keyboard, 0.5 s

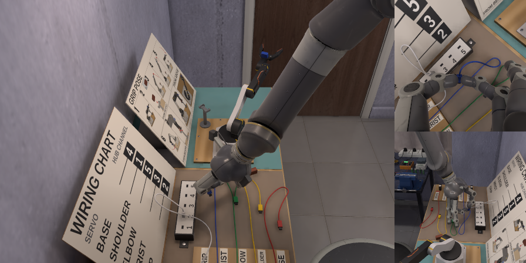R -6 811 673, -47 87 15, 72 28 63, 4, tips 0 -16 159, 30 98 175, 0 11 161, -30 105 172. Camera 888, -3 66 75, 100 5 0

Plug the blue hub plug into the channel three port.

> a15 r5 w14 i13 q10 j11 x4 thumb 0 1 -1 index 0 -3 2 middle 0 -1 -1 ring 0 -4 2
